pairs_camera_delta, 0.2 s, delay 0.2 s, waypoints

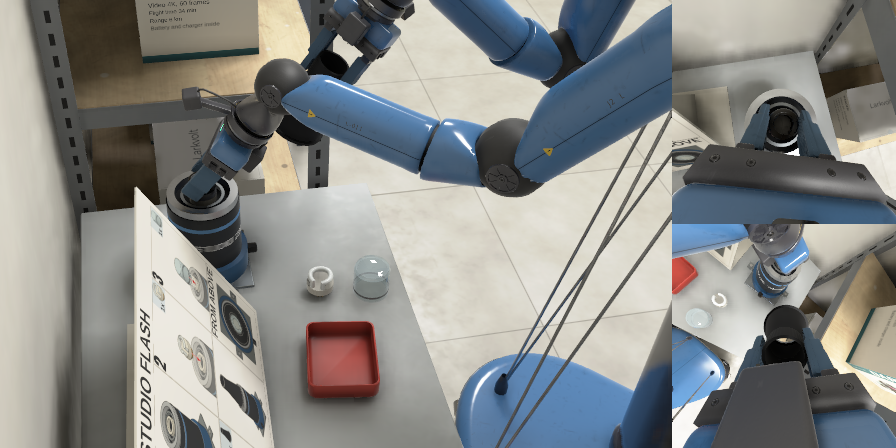R -17 -219 1339, -57 67 48, -73 -68 8, 52. L -204 -65 1344, -59 53 61, 17 -65 74, 40. Camera 1029, 3 -74 -67

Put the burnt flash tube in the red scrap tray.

R: position x=+0 y=+0 z=-1 rotation rx=+0.0 ry=-0.3 rz=-0.6 grip=-9 | L: position x=+0 y=-6 z=-6 grip=-10
